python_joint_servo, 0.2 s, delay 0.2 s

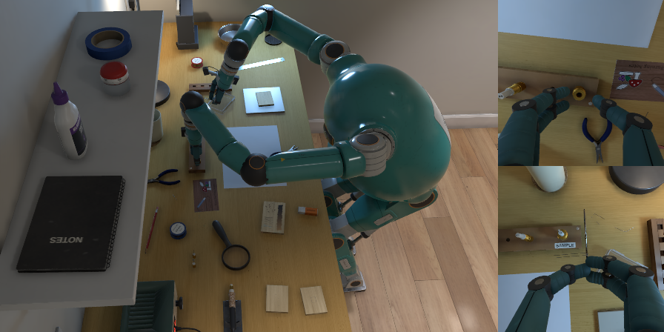R joints 108 77 -56 122 -101 91 -20, 539 -203 96, 38 -1 -93, -2 -100 0, 0, tips 0 4 134, 12 14 135, -12 14 135. L joints 117 35 -60 70 -98 102 152, 605 25 52, 0 0 -100, -5 100 0, 33, tips 0 26 145, 12 -24 147, -12 -25 146. Torso joints 278. Base. Camera 541 1232 1294, -6 -68 -73, -100 8 1
right.servo_j([1.891, 1.352, -0.982, 2.122, -1.761, 1.590, -0.345])
right.gripper.move(0.000)
right.move_thumb(0.000, 0.004, 0.134)
right.move_index(0.012, 0.014, 0.135)
right.move_middle(-0.012, 0.014, 0.135)
left.servo_j([2.044, 0.618, -1.051, 1.221, -1.704, 1.773, 2.646])
left.gripper.move(0.033)
left.move_thumb(0.000, 0.026, 0.145)
left.move_index(0.012, -0.024, 0.147)
left.move_middle(-0.012, -0.025, 0.146)
torso.move(0.278)
base.move(0.000, 0.000, 0.000)

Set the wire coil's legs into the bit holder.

right.move_thumb(0.000, 0.021, 0.120)
right.move_index(0.012, -0.001, 0.126)
right.move_middle(-0.012, -0.001, 0.126)
left.servo_j([2.011, 0.624, -1.061, 1.245, -1.725, 1.738, 2.653])
